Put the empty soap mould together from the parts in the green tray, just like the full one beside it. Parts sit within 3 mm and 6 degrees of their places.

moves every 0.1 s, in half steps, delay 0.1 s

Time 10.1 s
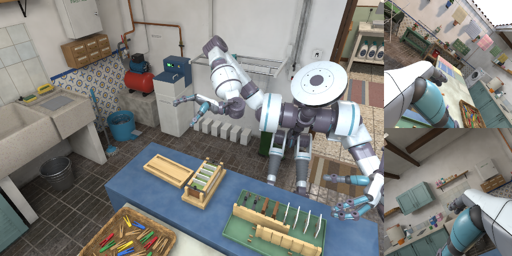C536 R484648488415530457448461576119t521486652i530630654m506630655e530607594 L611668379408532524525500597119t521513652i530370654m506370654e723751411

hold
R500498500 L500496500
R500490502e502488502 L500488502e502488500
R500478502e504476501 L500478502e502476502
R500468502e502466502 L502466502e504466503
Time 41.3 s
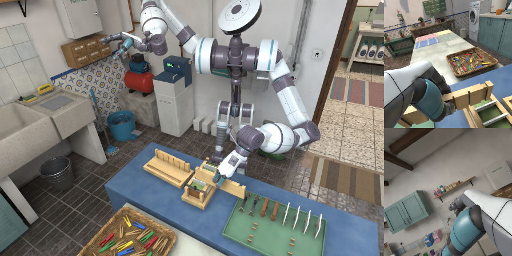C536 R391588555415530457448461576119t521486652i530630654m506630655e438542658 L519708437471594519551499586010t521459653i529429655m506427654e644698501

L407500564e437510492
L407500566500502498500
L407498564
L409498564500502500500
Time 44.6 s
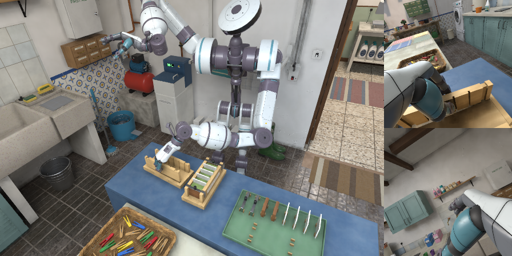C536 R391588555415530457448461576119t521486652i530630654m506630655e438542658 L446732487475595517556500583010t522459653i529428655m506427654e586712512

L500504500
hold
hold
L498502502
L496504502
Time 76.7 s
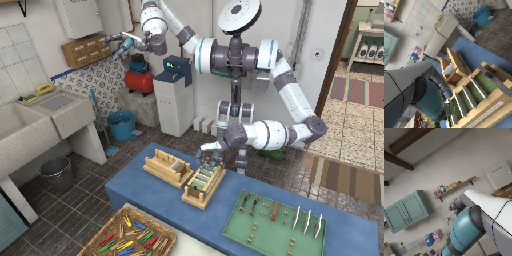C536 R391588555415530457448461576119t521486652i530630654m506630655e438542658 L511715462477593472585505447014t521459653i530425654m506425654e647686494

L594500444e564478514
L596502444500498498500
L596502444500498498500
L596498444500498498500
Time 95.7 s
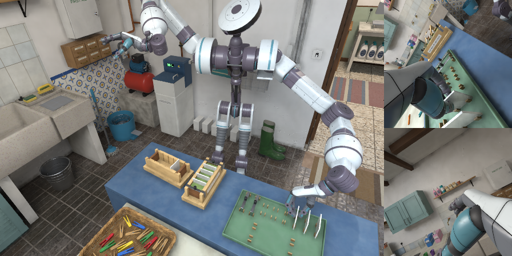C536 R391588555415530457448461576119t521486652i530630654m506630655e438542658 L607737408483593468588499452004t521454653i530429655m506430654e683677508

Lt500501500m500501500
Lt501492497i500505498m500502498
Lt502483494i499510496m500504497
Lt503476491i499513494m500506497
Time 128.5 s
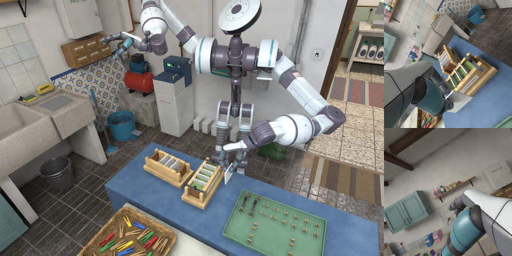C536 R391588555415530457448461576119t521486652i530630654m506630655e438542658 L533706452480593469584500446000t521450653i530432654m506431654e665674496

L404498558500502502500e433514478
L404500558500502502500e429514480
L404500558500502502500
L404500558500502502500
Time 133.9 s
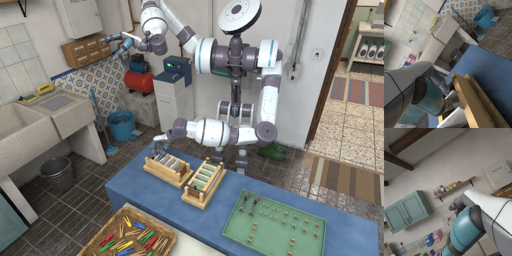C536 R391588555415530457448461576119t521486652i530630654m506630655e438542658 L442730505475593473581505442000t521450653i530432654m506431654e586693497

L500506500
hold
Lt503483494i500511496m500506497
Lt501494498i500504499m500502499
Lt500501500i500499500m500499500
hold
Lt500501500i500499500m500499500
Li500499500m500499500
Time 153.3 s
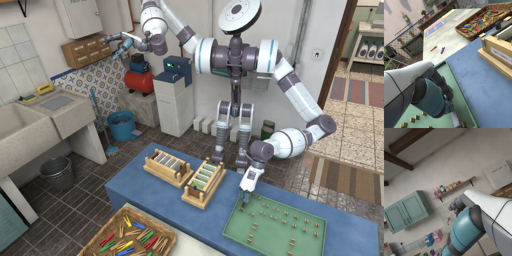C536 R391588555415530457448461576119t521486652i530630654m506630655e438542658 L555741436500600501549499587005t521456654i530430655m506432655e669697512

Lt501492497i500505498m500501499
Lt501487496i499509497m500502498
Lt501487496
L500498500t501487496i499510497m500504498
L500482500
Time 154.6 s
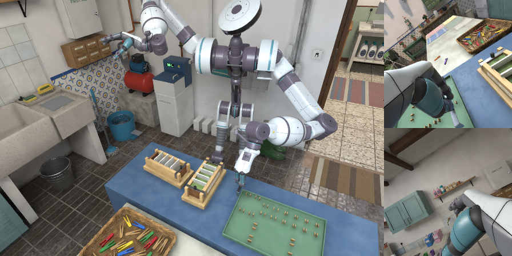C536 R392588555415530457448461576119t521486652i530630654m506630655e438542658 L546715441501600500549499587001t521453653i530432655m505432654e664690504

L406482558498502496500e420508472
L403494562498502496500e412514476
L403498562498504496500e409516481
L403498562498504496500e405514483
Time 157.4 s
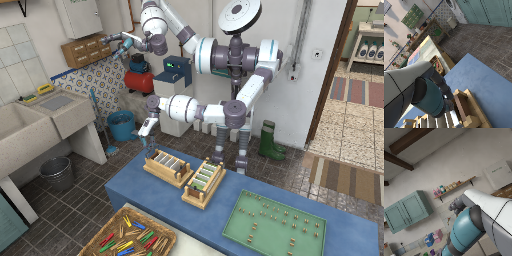C536 R392588554415530457448461576119t521486652i530630654m506630655e438542658 L431717512516598489558500582001t521453653i530432655m505432654e547662502

hold
L506506497503506506500
L510510497503510510500
L510512497
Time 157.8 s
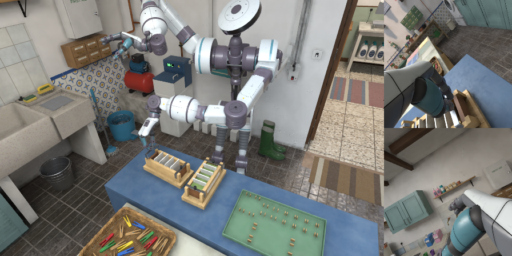C536 R391589555415530457448461576119t521486652i530630654m506630655e438542658 L431717512513599490560500580001t521453653i530432655m505432654e548663501

L504510500502502502500
L500512500
L498512500
L498512500
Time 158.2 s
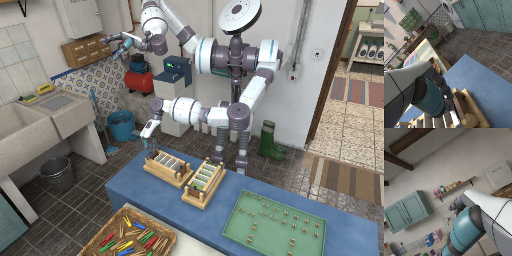C536 R392588555415530457448461576119t521486652i530630654m506630655e438542658 L432720512512599490561500579001t521453653i530432655m505432654e552665500

L500512500
L502508500
hold
hold
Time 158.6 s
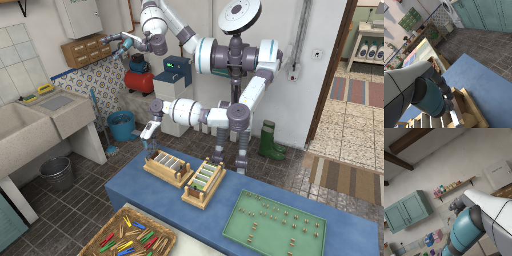C536 R391588555415530457448461576119t521486652i530630654m506630655e438542658 L432722512512599490561500579001t521453653i530432655m505432654e552667500

hold
L500510500
L502520498500502502500
L502524498
L502518498
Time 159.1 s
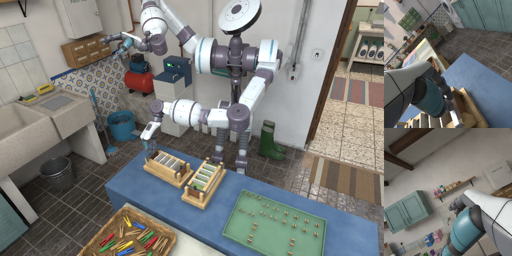C536 R391588555415530457448461576119t521486652i530630654m506630655e438542658 L432724512511599490562501579001t521453653i530432655m505432654e552668500

L498512500
L498508502
L497506504
L494502503502500502500
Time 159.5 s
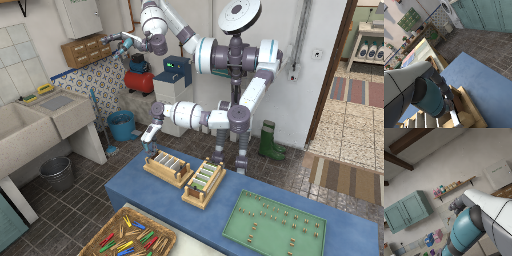C536 R391588555415530457448461576119t521486652i530630654m506630655e438542658 L432727512511599491562501579001t521453653i530432655m505432654e553670501

L500502500507500509500e517506492
L505502495512500517500
L507504495515500520500
L507506495512500519500
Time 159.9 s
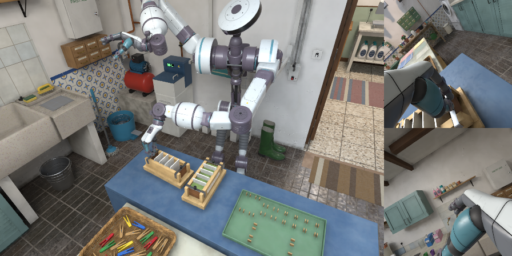C536 R391588555415530457448461576119t521486652i530630654m506630655e438542658 L431727512505600495562501579001t521453653i530432655m505433654e556671499

L506504497507500511500
hold
hold
hold
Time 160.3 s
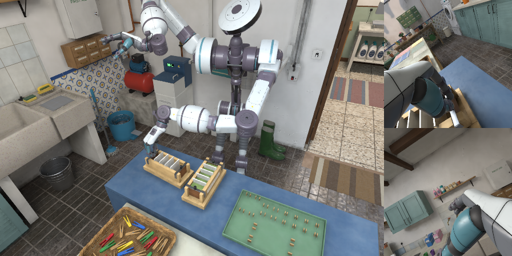C536 R392588555415530457448461576119t521486652i530630654m506630655e438542658 L432728511496600501562502579000t521453653i530432655m505433654e562675498

Li500508497m501503499
Lt501494498i500503498m501499499
Lt501503500i500494500m500493500
Lt500510500i500488501m500492500
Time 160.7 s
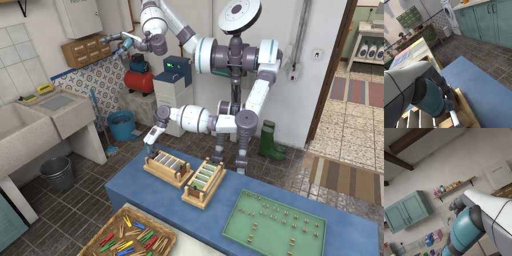C536 R391588555415530457448461576119t521486652i530630654m506630655e438542658 L432728512496600501562502579001t521453653i530432655m505432654e562675498

Lt500512501i499490500m500490501
Lt500512501i500493500m501493501
Lt500509500i500498499
Lt500507500m500499500
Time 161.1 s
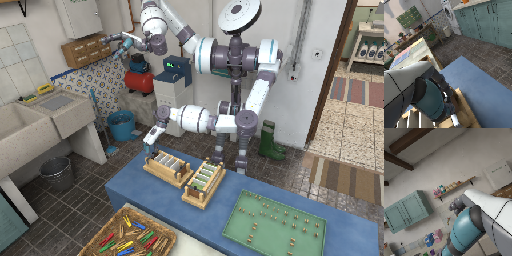C536 R391588555415530457448461576119t521486652i530630654m506630655e438542658 L432728511496600501562502579020t521462653i530421655m506421655e562675498

L500500500
L500486500
L500468500t500501501
L500448498t500497500e495470489
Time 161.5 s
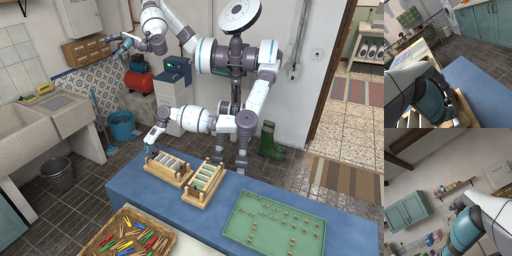C536 R391588555415530457448461576119t521486652i530630654m506630655e438542658 L432727512496600501562502579027t521468653i530420654m506420655e562675497

L500438500t500496500e493464489
L500442500t500496500e493466491
L498460502e493464489
L500480500e495472491
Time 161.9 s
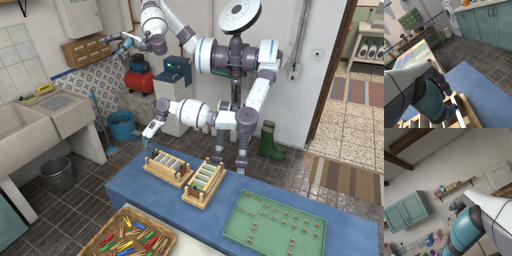C536 R391588555415530457448461576119t521486652i530630654m506630655e438542658 L432716511496600501562502579024t521465653i530420654m506420655e561669495

hold
hold
hold
L511488505499500504500t500502500i500498500m500498500
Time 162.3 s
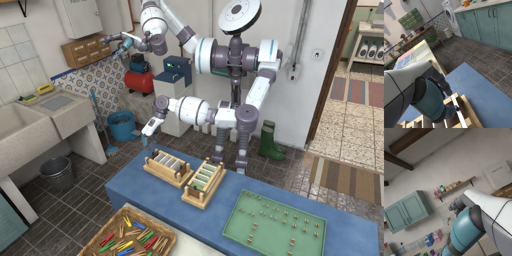C536 R391588555415530457448461576119t521486652i530630654m506630655e438542658 L432713511496600501562502579023t521464653i530420654m506420655e560665494

L524474511495500511500t500505500i500495500m500495500
L540456517492500517500t500509500i500492500m500491500
L553446524491500521500t500511500i500490500m500489500e553496473
L557440525491500523500t500511500i500489501m500489500e557494473
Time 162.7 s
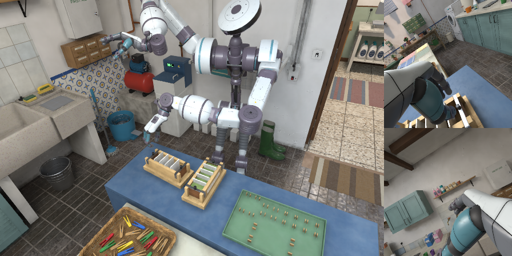C536 R391589555415530457448461576119t521486652i530630654m506630655e438542658 L436708513489599497561509579032t521468653i530416654m506415655e566666492

L556444525491500521500t500511500i500489501m500489500e552496478
L543456521492500517500t500508500i500492500e538498485
L528470515495500511500
L513486506499500504500
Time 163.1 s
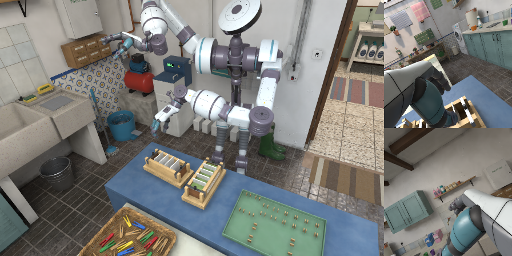C536 R392588555415530457448461576119t521486652i530630654m506630655e438542658 L446697518475596491559523578056t521480653i530404655m506403655e577665487

hold
hold
L500500500
hold
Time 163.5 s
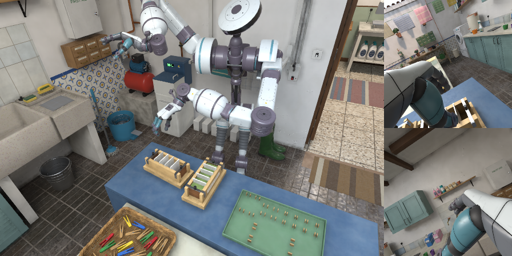C536 R391588555415530457448461576119t521486652i530630654m506630655e438542658 L448694519472595490558526577062t521483653i530401655m506401655e578665486

hold
hold
hold
hold
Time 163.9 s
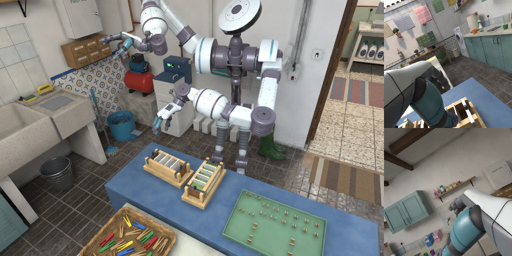C536 R391588555415530457448461576119t521486652i530630654m506630655e438542658 L448694519472595490558526577062t521483653i530401655m506401655e578665486

hold
hold
hold
hold
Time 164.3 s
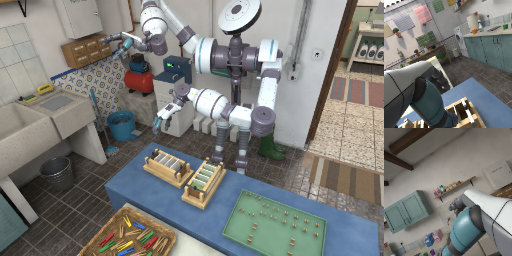C536 R391588555415530457448461576119t521486652i530630654m506630655e438542658 L448694519472595490558526577062t521483653i530401655m506401655e578665486

done
